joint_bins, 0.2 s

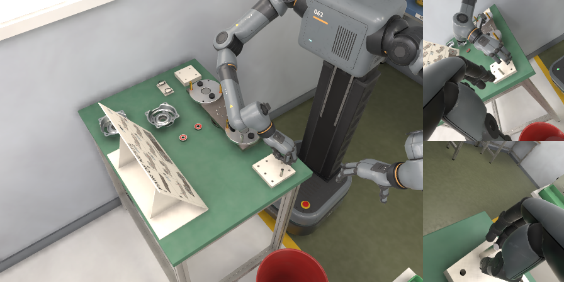R joints 46 31 -64 84 -87 57 115, 414 85 48, -2 7 -100, -30 95 7, 24, tips 17 27 123, 25 67 124, 6 67 124, -13 40 66. L joints 7 78 7 106 117 -93 -67, 449 380 242, 0 0 -100, 0 100 0, 96, tips 17 13 122, 29 -106 123, 6 -107 125, -18 -107 121. Torso joints 739. Base. Camera 1109 502 1124, -41 -47 -78, -74 68 -3

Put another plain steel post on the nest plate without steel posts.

128 128 128 128 128 128 128 58 128 130 128 128 126 128 128 126 128 128 128 128 128 128 128 128 128 128 128 255 128 128 128 128 128 128 128 128 128 128 128 128 128 128 128 128
